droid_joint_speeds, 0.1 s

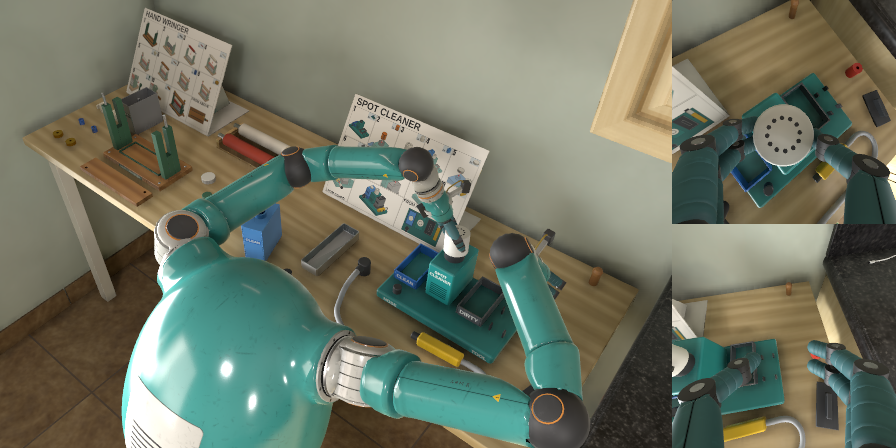R joints 75 112 -32 129 -96 69 -33, 490 -364 251, 64 -8 -77, -12 -99 0, 51, tips 0 -35 145, 12 34 146, -12 34 146. L joints 111 24 -54 81 -105 85 -49, 538 -152 197, 27 -38 -89, -64 -76 13, 48, tips 0 33 145, 12 -33 146, -12 -32 146. Torso joints 413. Base. Camera -437 -585 1219, 56 45 -69, 63 -78 0

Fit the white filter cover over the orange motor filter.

[0.00, 0.01, 0.00, 0.00, 0.01, -0.01, 0.00, 0.59, 0.000, 0.000, 0.000, 0.000, 0.000, 0.000, 0.000, 0.000, 0.000, 0.01, -0.04, -0.01, -0.02, -0.01, -0.01, 0.02, 0.74, 0.000, 0.000, 0.000, 0.000, 0.000, 0.000, 0.000, 0.000, 0.000, 0.000, 0.000, 0.000, 0.00]
